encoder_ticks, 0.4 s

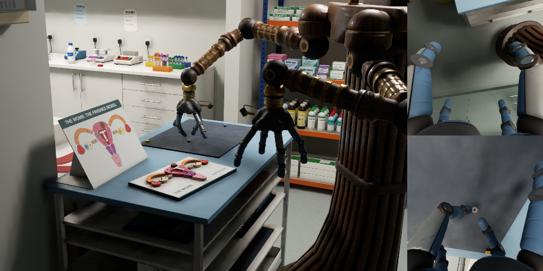R joints 69 98 -121 100 93 -58 5, 604 -515 59, 0 0 -100, 92 40 0, 27, tips 0 -24 179, 146 0 158, 0 23 179, -140 0 163. L joints 86 78 -83 130 85 -103 132, 479 431 234, 0 0 -100, -2 -100 0, 195, tips 0 110 179, 110 0 179, 0 -110 179, -110 0 179. Torso joints 403. Base. Camera 964 1904 774, -17 -94 -29, -98 17 1
2833,3164,666,3191,3108,1391,2101,27,0,-24,179,146,0,158,0,23,179,-140,0,163,3027,2932,1100,3531,3009,877,3550,195,0,110,179,110,0,179,0,-110,179,-110,0,179,403,0,0,2048

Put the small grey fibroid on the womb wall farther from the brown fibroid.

2821,3143,641,3172,3090,1413,2104,28,0,-24,179,146,0,158,0,23,179,-146,0,157,3027,2933,1103,3531,3013,876,3550,195,0,110,179,110,0,179,0,-110,179,-110,0,179,400,0,0,2048
